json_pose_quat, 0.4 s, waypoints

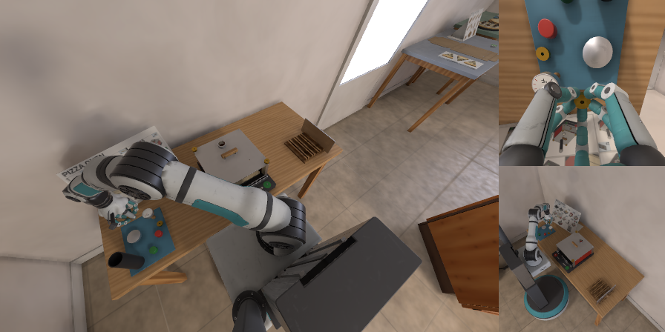R 490 484 93, -6 -2 -100, 81 58 -6, 22, tips 0 -19 146, 18 -5 145, 11 16 145, -10 15 145, -17 -6 145. Base. Camera 3 153 844, 47 -30 -83, -53 -85 0
{"arm": {"position": [0.490, 0.484, 0.093], "rotation": [0.020, -0.458, -0.889, 0.022], "gripper": 0.022, "thumb": [0.000, -0.019, 0.146], "index": [0.018, -0.005, 0.145], "middle": [0.011, 0.016, 0.145], "ring": [-0.010, 0.015, 0.145], "little": [-0.017, -0.006, 0.145]}, "base": [0.000, 0.000, 0.000]}

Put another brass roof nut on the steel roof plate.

{"arm": {"position": [0.507, 0.412, 0.145], "rotation": [0.014, -0.384, -0.923, 0.024], "gripper": 0.007, "thumb": [0.000, -0.008, 0.140], "index": [0.003, -0.001, 0.137], "middle": [0.003, 0.002, 0.136], "ring": [-0.002, 0.002, 0.137], "little": [-0.002, 0.000, 0.136]}}
